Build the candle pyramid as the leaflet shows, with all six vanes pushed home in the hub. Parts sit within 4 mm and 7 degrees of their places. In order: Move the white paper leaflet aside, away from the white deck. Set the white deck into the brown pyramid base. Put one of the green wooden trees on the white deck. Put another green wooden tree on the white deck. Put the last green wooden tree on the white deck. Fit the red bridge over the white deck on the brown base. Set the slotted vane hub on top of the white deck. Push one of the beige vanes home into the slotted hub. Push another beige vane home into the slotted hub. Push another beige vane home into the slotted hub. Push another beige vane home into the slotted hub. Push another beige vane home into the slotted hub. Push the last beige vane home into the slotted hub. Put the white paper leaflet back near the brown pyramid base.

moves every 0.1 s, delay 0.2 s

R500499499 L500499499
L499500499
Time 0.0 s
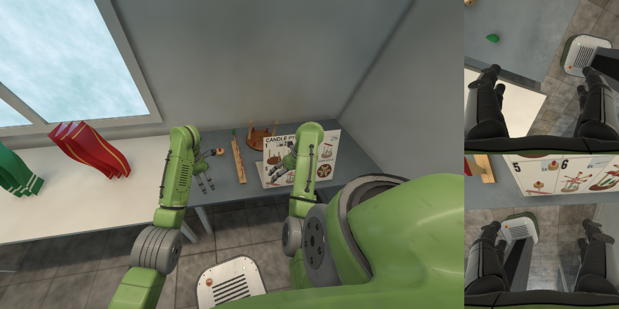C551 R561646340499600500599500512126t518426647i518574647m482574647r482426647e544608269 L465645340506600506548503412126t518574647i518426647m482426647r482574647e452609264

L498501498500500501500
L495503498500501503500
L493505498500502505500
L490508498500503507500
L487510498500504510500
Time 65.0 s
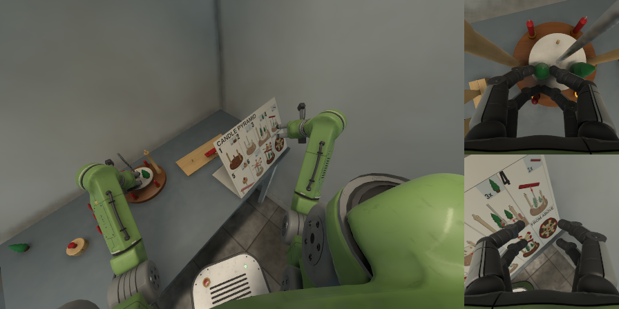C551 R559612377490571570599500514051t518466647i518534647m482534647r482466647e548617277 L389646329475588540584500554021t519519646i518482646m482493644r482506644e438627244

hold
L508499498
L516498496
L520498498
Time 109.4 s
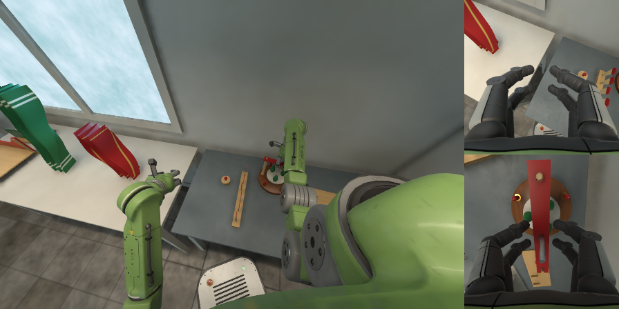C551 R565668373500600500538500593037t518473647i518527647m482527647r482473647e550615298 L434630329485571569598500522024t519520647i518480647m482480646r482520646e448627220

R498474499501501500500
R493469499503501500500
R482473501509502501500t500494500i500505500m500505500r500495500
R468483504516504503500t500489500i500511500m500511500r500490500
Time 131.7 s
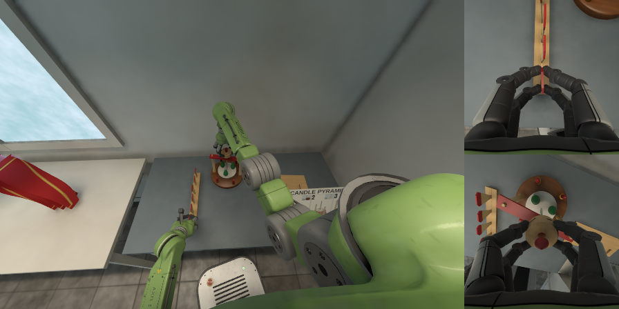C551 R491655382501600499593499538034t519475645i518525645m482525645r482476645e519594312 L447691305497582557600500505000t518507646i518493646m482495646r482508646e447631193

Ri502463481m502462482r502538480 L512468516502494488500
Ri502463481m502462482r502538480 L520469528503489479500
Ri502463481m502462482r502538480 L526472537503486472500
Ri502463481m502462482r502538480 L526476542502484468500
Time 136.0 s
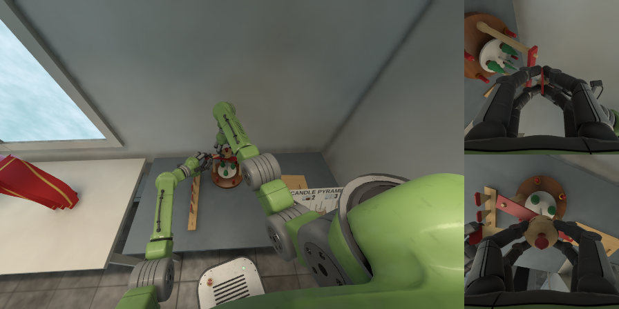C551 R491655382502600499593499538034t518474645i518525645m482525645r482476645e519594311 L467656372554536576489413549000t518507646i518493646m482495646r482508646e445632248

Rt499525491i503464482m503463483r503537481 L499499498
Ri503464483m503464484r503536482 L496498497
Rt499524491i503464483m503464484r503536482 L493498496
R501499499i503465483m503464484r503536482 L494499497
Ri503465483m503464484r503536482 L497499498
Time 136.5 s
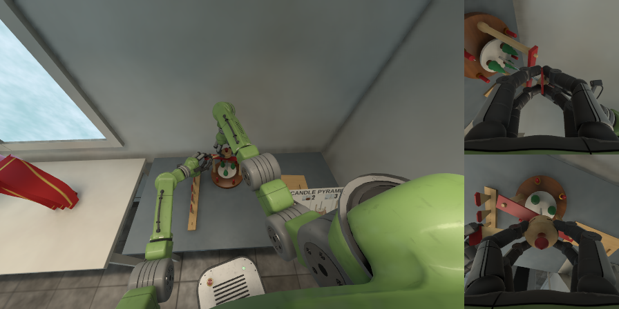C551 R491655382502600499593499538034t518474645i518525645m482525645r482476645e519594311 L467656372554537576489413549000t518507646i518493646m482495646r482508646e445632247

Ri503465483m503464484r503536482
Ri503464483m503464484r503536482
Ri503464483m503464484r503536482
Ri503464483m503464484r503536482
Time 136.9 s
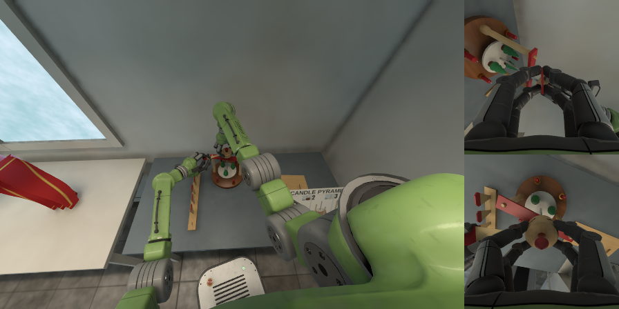C551 R491655382502600499593499538034t518474645i518525645m482525645r482476645e519594311 L465655371554536576489413549000t518507646i518493646m482495646r482508646e444632247

Ri503464483m503464484r503536482
Ri503464483m503464484r503536482
Ri503464483m503464484r503536482
Ri503464483m503464484r503536482
Ri503464483m503464484r503536482
Ri503464483m503464484r502536482 L502499500
Ri502464483m503464484r502536482 L504499501
Ri502464483m503464484r502536482 L505499501
Ri502464483m503464484r502536482 L505500501
Ri502464483m502464484r502536482 L504500501
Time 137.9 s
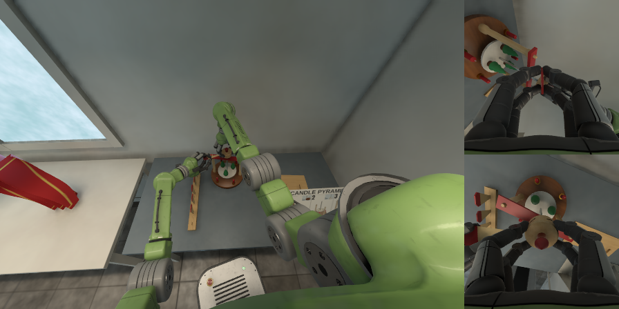C551 R491655382502600499593499538034t518474645i518525645m482525645r482476645e519594311 L466655372554536576489414549000t518507646i518493646m482495646r482508646e444632248

Ri502464483m502464484r502536482 L503499500
Ri502464483m502464484r502536482 L503499500
Ri502464483m502464484r502536482 L504500500
Ri502464483m502464484r502536482 L504500500
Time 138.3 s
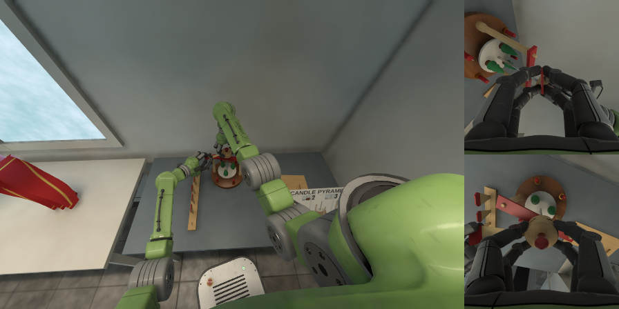C551 R491655382502600499593499538034t518474645i518525645m482525645r482476645e519594311 L467655373554536576489413549000t518507646i518493646m482495646r482508646e445632248

Ri502464482m502464484r502536482 L504500500
Ri502464483m502464485r502536482 L505500501
Rt500525491i502464483m502464485r502536482 L506500501
Ri502464483m502464484r502536482 L505500501
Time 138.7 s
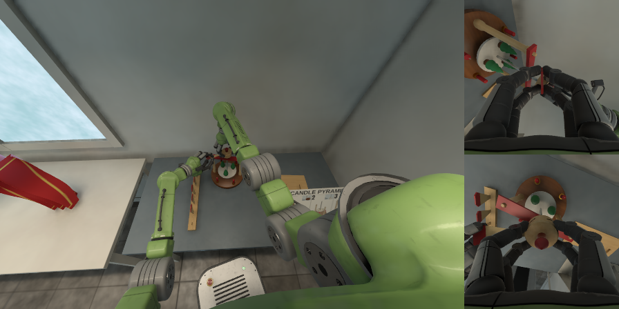C551 R491655382502600499593499538034t518474645i518525645m482525646r482476645e519594311 L469656373554536576489413549000t518507646i518493646m482495646r482508646e445632249

Ri502464483m502464484r502536482 L504500501
Rt500524491i502465483m502464484r502536482
Ri502465483m502465485r502535482
Ri502465483m502465485r502535482
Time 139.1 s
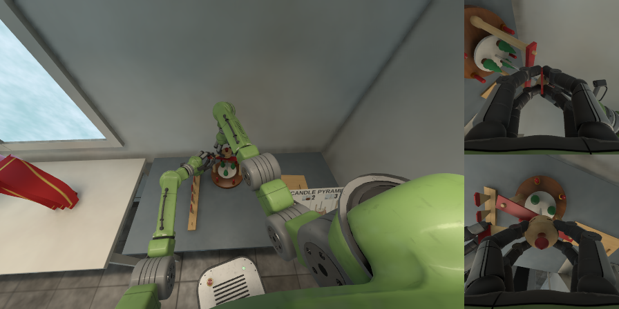C551 R491655382502600499593499537034t518474645i518525645m482525646r482476645e519594311 L471656374554536576489414549000t518507646i518493646m482495646r482508646e445632249

Ri502465483m502465485r502535483
Ri502465483m502465485r502535483 Lt500493497i500511495m500510496r500488495
Ri502465483m502465485r502535483 Lt500499500i500501500m500501500r500499500
Ri502465483m502465485r502535482 Lt500501500i500499500m500499500r500501500
Ri502465483m502465485r502535482 Lt500502500i500499500m500499500r500502500
Ri502465483m502465485r502535483 Lt500502499i500498499m500499499r500502499
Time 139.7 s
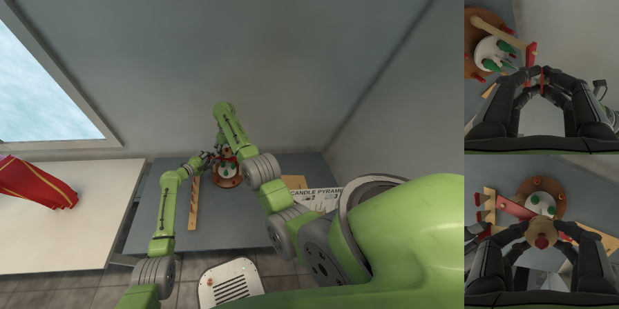C551 R491655382502600499593499537034t519474645i518525645m482525646r482476645e519594311 L471656374554536576489414549000t518508646i518492646m482493647r482509646e445632249

Ri502466483m502465485r502535483 Lt500502499i500498499m500498499r500502499
Ri502466483m502465485r502535482 Lt500506500i500494500m500492500r500506500
Ri502466483m502466485r502535482 Lt500505501
Ri502466483m502465485r502535482 Lt500504501r500503501
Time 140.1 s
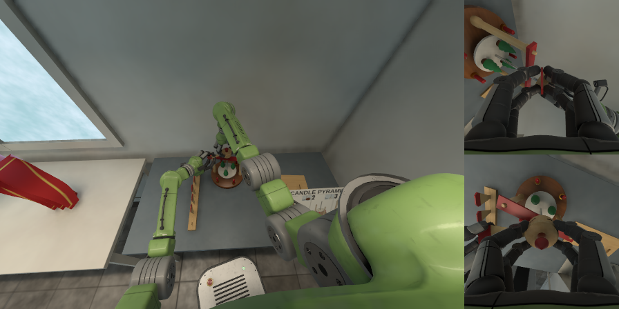C551 R491655382502600499593499538034t519474645i518525645m482525646r482476645e519594311 L471656374554537576489414549004t518510645i518490646m482492646r482511645e445632249

Ri502466483m502465485r502535482 Lr500501501
Ri502465483m502465485r502535482
Ri502465483m502465485r502535482 Lt500501500i500499500
Ri502466483m502465485r502535482
Ri502466483m502465485r502535482
Ri502466483m503466485r502535482
Ri502466483m503466485r502535482 L496498497
Ri502466483m503465485r502535482 L487497493
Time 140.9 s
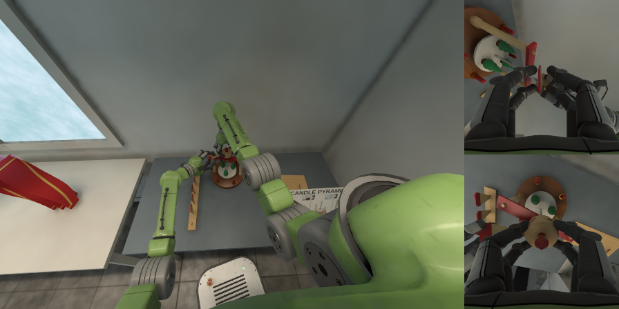C551 R491655382502600499593499538034t519474645i518525645m482525646r482476645e519594311 L471656374554536576489413549015t518516646i518485646m482484647r482515647e445632249

Ri502465483m503465485r502535483 L479497489500501502500t500504500i500495500m500496500r500505500
Ri502465483m503465485r502535482 L476499484501501504500
Ri503465483m503465485r503535482 L476500476502502511500t500504500m500496500r500504500
Ri503466483m503465485r503535482 L479504464503505522500
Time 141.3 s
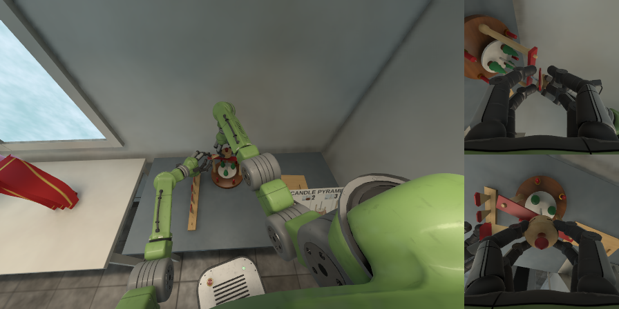C551 R491655382502600499593499538034t519474645i518525645m482525646r482476645e519594311 L463655370553538576492413549021t518518646i518482646m482482647r482518647e444632246

R500499498500495500500i503466483m503466485r503535482 L482506457504507530500
R501499498500484500500i503466484m503466486r503535483 L485508454504509534500
R501499499500475500500i503466483m503466485r503535482 L489509454503511535500
R500500499500470500500i503465483m503465485r503535483 L491510455501512536500
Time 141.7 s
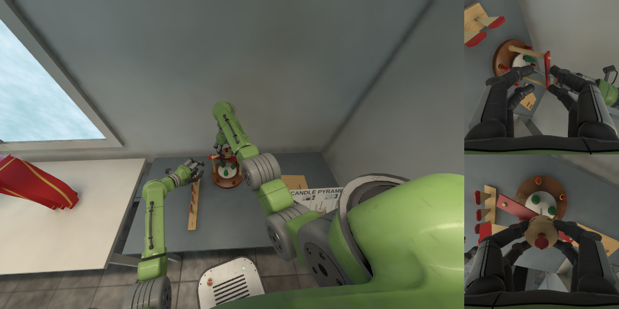C551 R491655382502600499591499542034t519474645i518525645m482525646r482476645e519594311 L456657356545550574523413544025t518520646i518480646m482480647r482520647e445633237

R500500499501469500500i503466483m503465485r503535483 L492511456500513535500
R500499499501469500500i503466483m503465485r503535482 L493511456499514535500
R500499499500469500500i503466483m503465485r503535482 L493512456498515534500
R500499499500468500500i503466483m503466485r503535482 L493514457497516534500
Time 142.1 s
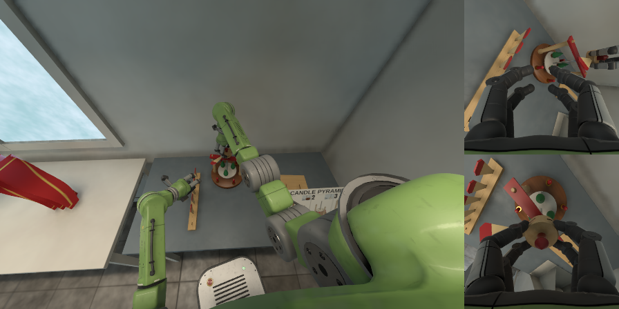C551 R491655383502600500565499576034t519474645i518525645m482525646r482476645e519596311 L451662338527567569569436535025t518520646i518480646m482480647r482520647e449633221

R500499499500470500500i503466483m503466485r503535482 L494518459496517533500
R500500499500474500500i503466483m503465485r503535482e499507502 L494523463495517531500e498497483
R500499500500481500500i503465483m503465485r503535482 L494525471494514525500
Ri503465483m503465485r503535482 L496524483496509517500
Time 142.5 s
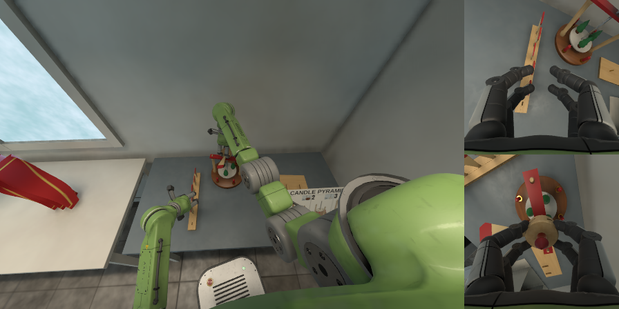C551 R491655383502600501526499597034t519474645i518525645m482525646r482476645e519598311 L448669321507578562596478517025t518520646i518480646m482480647r482520647e450631207

R500499499500498500500i503466483m503465485r503535482 L498518493498505509500
Ri503466483m503465485r503535482 L500512498
Ri503466483m503466485r503535482 L501505500500500501500
R501499499i503466483m503466485r503535482 L501502500
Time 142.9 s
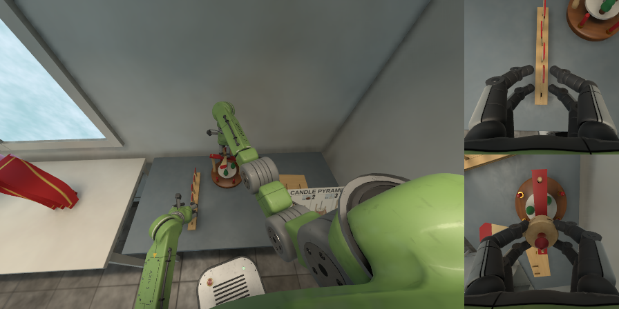C551 R491654383502600501514499599034t519474645i518525645m482525646r482476645e519599311 L446678315497582557600500505025t518520646i518480646m482480647r482520647e448630202

Ri503466483m503465485r503535482
Rt499524491i503465483m503465485r503535482
Ri503465483m503465485r503535482
Ri503466483m503465485r503535482
Ri503466483m503465485r503535482
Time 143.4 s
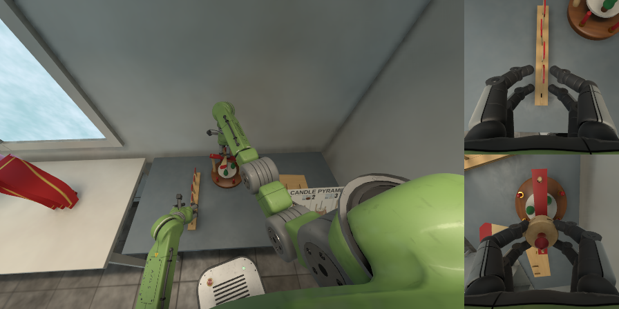C551 R491654383502600501514499599034t518474645i518525645m482525646r482476645e519599311 L446679315496582557600500506025t518520646i518480646m482480647r482520647e448631202

Ri503466483m503465485r503535482
Ri503465483m503465485r503535482
Ri503465483m503465485r503535482 L500503500t500496500i500504500m500504500r500496500
Ri503465483m503465485r503535482 L500512503t500497499i500504499m500505498r500494498
Ri503465483m503465485r503535482 L500519506t500499500i500501500m500501500r500498500
Ri503465483m503465485r503535482 L500521507t500499500i500501500m500502500r500498500
Ri503465483m503465485r503535482 L500518507t500494498i500509497m500509497r500491497
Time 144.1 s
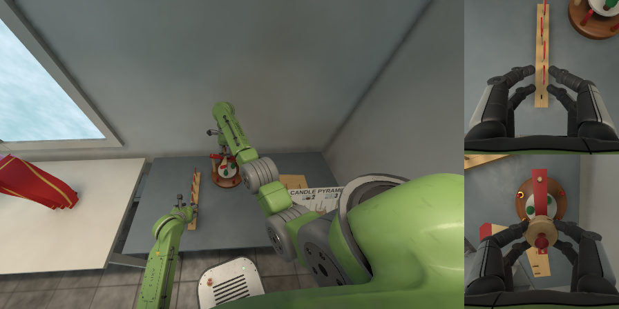C551 R491654383502600501514499599034t518474645i518525645m482525646r482476645e519599311 L446682316496582557600500506019t518517646i518482646m482483646r482516646e448631203

Ri503466483m503465485r503535482 L501515504t500500501i500499500m500499500r500499500
Ri503466483m503465485r503535482 L501510503t500495499i500507498m500507498r500492498
Ri503466483m503465485r503535482 L500507501t500502501i500497502m500496502r500505502
Ri503465483m503465485r503535482
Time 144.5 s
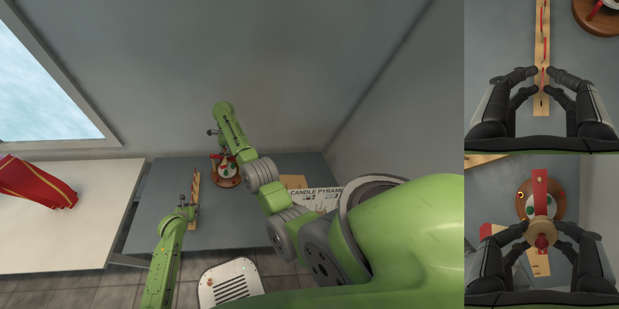C551 R491654383502600501514499599034t518474645i518525645m482525646r482476645e519599311 L446689319496582557600500506013t518515646i518486645m482487645r482512645e448633205

Ri503465483m503465485r503535482 L500501499
Ri503465483m503465485r503535482
Ri503465483m503465485r503535482 Lr500501500
Ri503465483m503465485r503535482
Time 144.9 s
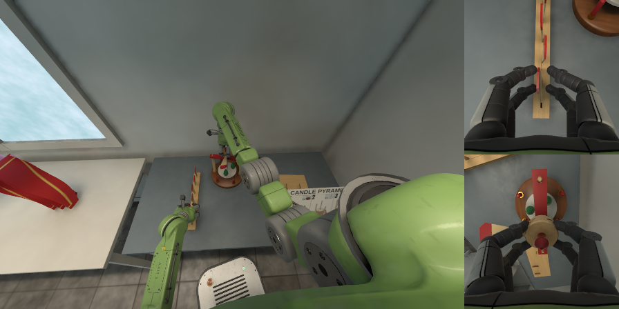C551 R491654383502600501514499599034t518474645i518525645m482525646r482476645e519599311 L446691319496582557600500506016t518516646i518484646m482485646r482516647e448634206

Ri503466483m503465485r503535482 L501499499
Ri503466483m503465485r503535482
Ri503466483m503465485r503535482
Ri503465483m503465485r503535482
Ri503465483m503465485r503535482 L500499499500499499500i500501500m500501500r500499500
Ri503465483m503465485r503535482 Lt500496499i500506498m500506498r500493498
Ri503465483m503465485r503535482 Lt500499500i500501500m500501500r500498500
Ri503465483m503465485r503535482 Lt500496500i500504500m500504500r500496500
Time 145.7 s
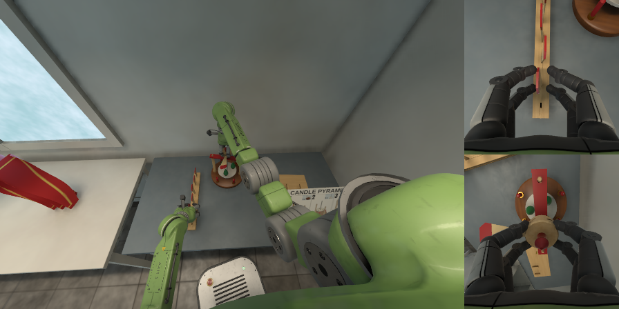C551 R491654383502600501514499599034t518474645i518525645m482525646r482476645e519599311 L446691319497582557600500506016t518516646i518484646m482485646r482516647e448634206

Ri503466483m503465485r503535482 Lt500497501i500503501m500503501r500497501
Ri503466483m503465485r503535482
Ri503466483m503465485r503535482 Lt500496500i500504500m500504500r500495500
Ri503465483m503465485r503535482 Lt500495500i500505500m500505500r500495500
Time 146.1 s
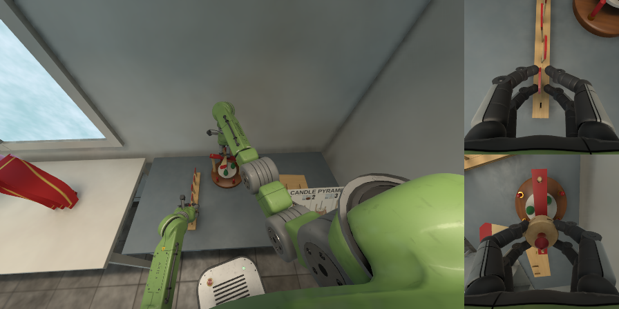C551 R491654383502600501514499599034t518474645i518525645m482525646r482476645e519599311 L446691319497582557600499506007t518512646i518489646m482489646r482511647e448634206

Ri503465483m503465485r503535482 Lt500495500i500505500m500505500r500495500
Ri503465483m503465485r503535482 Lt500495500i500505500m500501500r500499500
Ri503465483m503465485r503535482 L500500499t500496497i500507496m500507496r500492496
Ri503465483m503465485r503535482 Lt500491495i500515492m500515492r500484492
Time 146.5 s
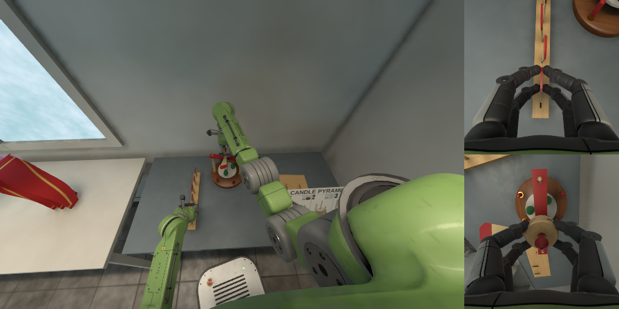C551 R491654383502600501514499599034t518474645i518525645m482525646r482476645e519599311 L446691319497582557600499506000t518508647i518492647m482492647r482508648e448634206

Ri503466483m503465485r503535482 Lt500486492i500522487m500522488r500478487
Ri503466483m503465485r503535482 Li500520489m500521489r500479488
Ri503466483m503465485r503535482 Lt500487493r500480489
Ri503465483m503465485r503535482
Ri503465483m503465485r503535482
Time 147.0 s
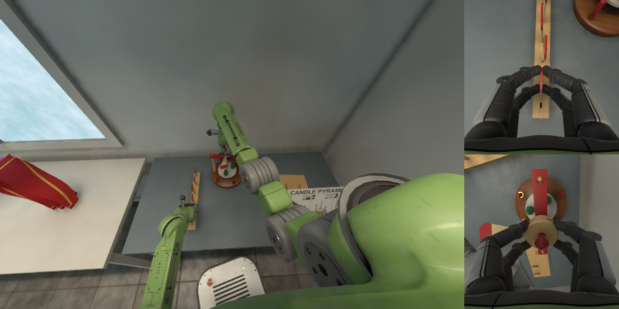C551 R491654383502600501514499599034t518474645i518525645m482525646r482476645e519599311 L446691319497582557600499506000t518507646i518493646m482493646r482506646e448634206

Ri503465483m503465485r503535482
Ri503465483m503465485r503535482
Ri503466483m503465485r503535482 L500495499
Ri503466483m503465485r503535482 L500485500
Ri503466483m503465485r503535482 L503475502501498497500
Ri503465483m503465485r503535482 L509469508502495491500
Ri503465483m503465485r503535482 L516467516503492484500
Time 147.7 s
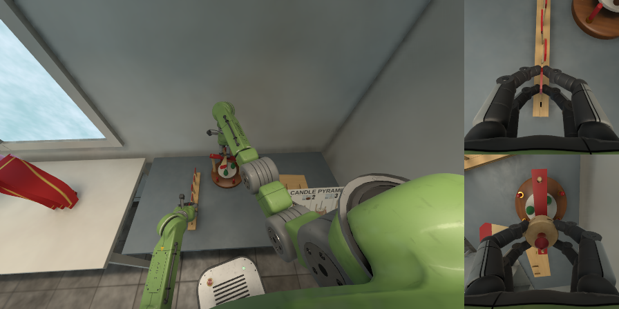C551 R491654383502600501514499599034t518474645i518525645m482525646r482476645e519599311 L446685320497582558600498507000t518507646i518493646m482493646r482506646e448633206

Ri503465483m503465485r503535482 L523470524503488476500
Ri503465483m503465485r503535482 L527474529503486470500
Ri503466483m503465485r503535482 L527477532502485467500
Ri503466483m503465485r503535482 L521479533501485467500
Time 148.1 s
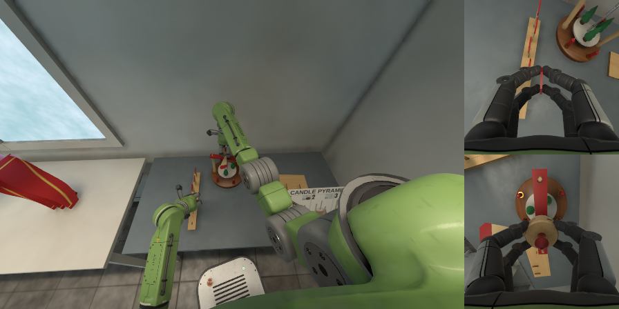C551 R491654383502600501514499599034t518474645i518525645m482525646r482476645e519599311 L454674328510579561594472520000t518507646i518493646m482493646r482506646e448632211

Ri503466483m503465485r503535482 L514479534501485467500
Ri503465483m503465485r503535482 L506480534501485467500
Ri503465483m503465485r503535482 L499481535500486466500
Ri503465483m503465485r503535482 L492481537499487466500
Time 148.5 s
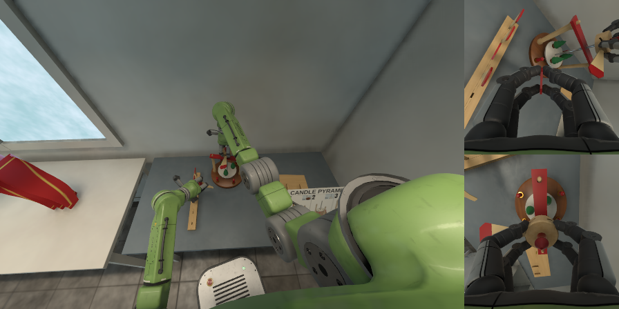C551 R491654383502600501514499599034t518474645i518525645m482525646r482476645e519599311 L462665342531567567564433537000t518507646i518493646m482493646r482506646e448632222

Ri503465483m503465485r503535482 L486481539499487466500
Ri503466483m503465485r503535482 L487482539498488468500
Ri503466483m503465485r503535482 L496485539498491471500
Ri503466483m503465485r503535482 L506489534499493477500
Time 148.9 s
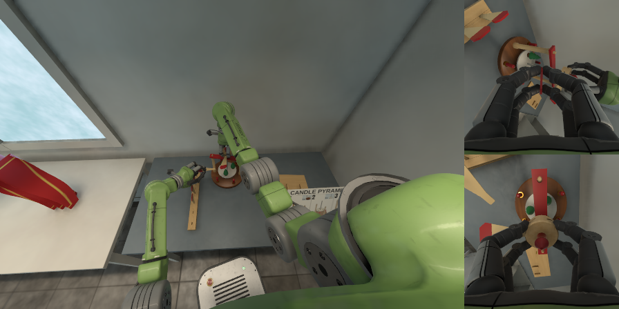C551 R491654383502600501514499599034t518474645i518525645m482525646r482476645e519599311 L458656360548547574511413548000t518507646i518493646m482493646r482506646e445632238

Ri503465483m503465485r503535482 L514495522499496487500
Ri503465483m503465485r503535482 L516499511500498495500
Ri503465483m503465485r503535482 L512500504
Ri503465483m503465485r503535482 L506500500
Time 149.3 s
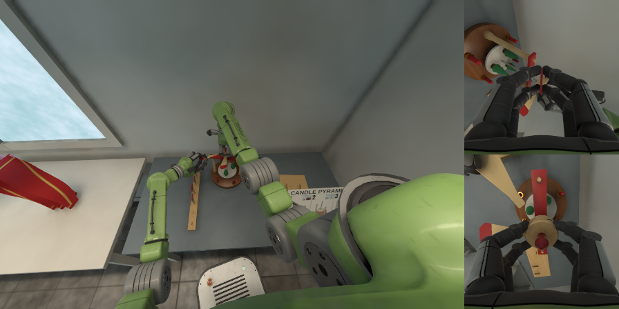C551 R491654382502600501514499599034t518474645i518525645m482525646r482476645e519599310 L462653371553536577488414549000t518507646i518493646m482493646r482506646e444631247

Ri503465483m503465485r503535482 L502499499
Ri503466483m503465485r503535482
Ri503466483m503465485r503535482
Ri503466483m503465485r503535482
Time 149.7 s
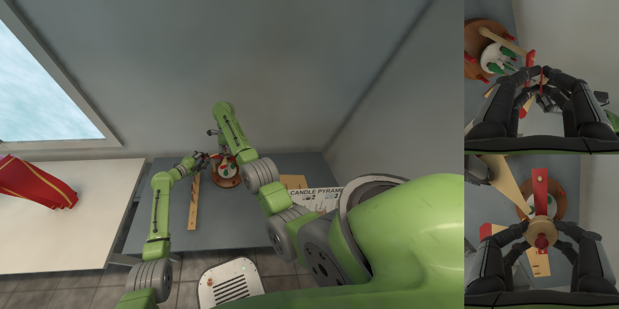C551 R491654383502600501514499599034t518474645i518525645m482525646r482476645e519599311 L464653372552536577488413549000t518507646i518493646m482493646r482506646e444631247

Ri503465483m503465485r503535482
Ri503465483m503465485r503535482
Ri503465483m503465485r503535482
Ri503465483m503465485r503535482
Ri503466483m503465485r503535482 L501500499
Ri503466483m503466485r503535482 L503500499
Ri503466483m503466485r503535482 L505500499
Ri503465483m503465485r503535482 L506499500
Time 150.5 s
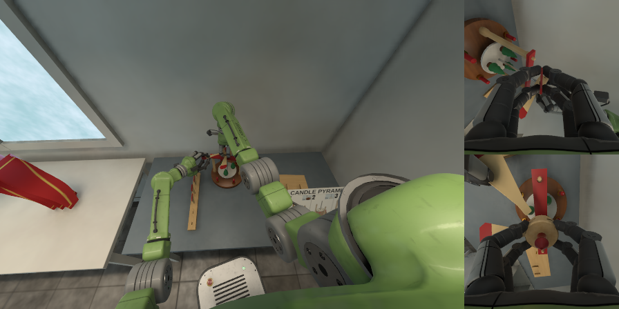C551 R491654383502600501514499599034t518474645i518525645m482525646r482476645e519599311 L464654372552536577488413549000t518507646i518493646m482493646r482506646e444631247

Ri503465483m503465485r503535482 L506500500
Ri503465483m503465485r503535482 L506500500
Ri503465483m503465485r503535482 L505500500
Ri503465483m503465485r503535482 L504499501
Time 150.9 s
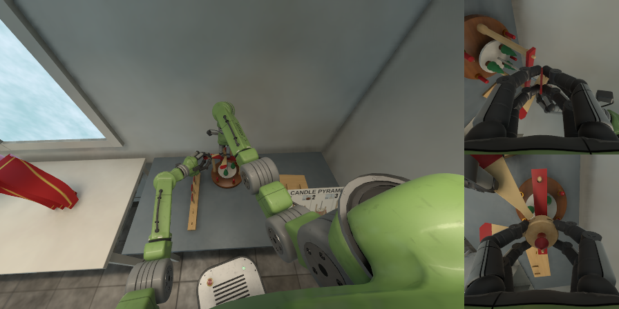C551 R491654383502600501514499599034t518474645i518525645m482525646r482476645e519599311 L466654372552536577488413549000t518507646i518493646m482493646r482506646e445631247

Ri503466483m503465485r503535482 L504499501
Ri503466483m503465485r503535482 L504500500
Ri503466483m503466485r503535482 L504499500
Ri503465483m503465485r503535482 L504499500
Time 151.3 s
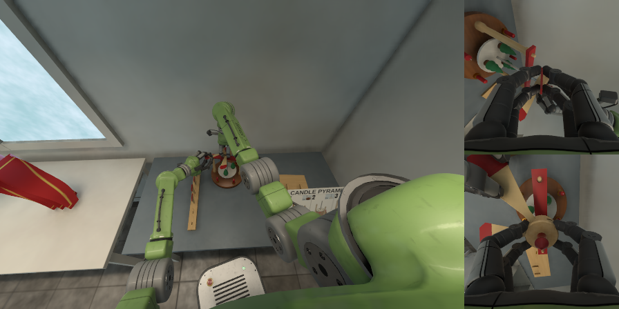C551 R491654383502600501514499599034t518474645i518525645m482525646r482476645e519599311 L468654373552536577488413549000t518507646i518493646m482493646r482506646e445631248

Ri503465483m503465485r503535482 L504499501
Ri503465483m503465485r503535482 L504500501
Ri503465483m503465485r503535482 L505500501
Ri503465483m503465485r503535482 L506500501
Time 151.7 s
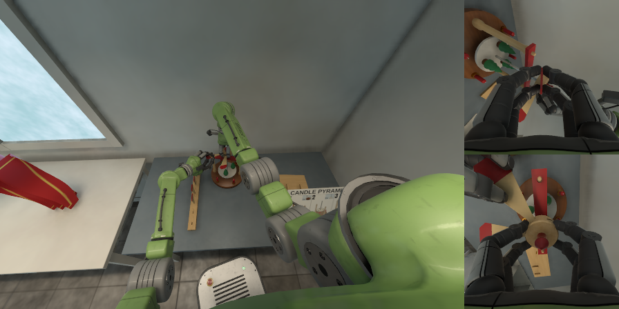C551 R491654383502600501514499599034t518474645i518525645m482525646r482476645e519599311 L470654374552536577488413549000t518507646i518493646m482493646r482506646e445631248

Ri503466483m503465485r503535482 L505499500
Ri503465484m503465486r503535483
Ri503465484m503465486r503535483
Ri503465484m503465486r503535483 L502499500
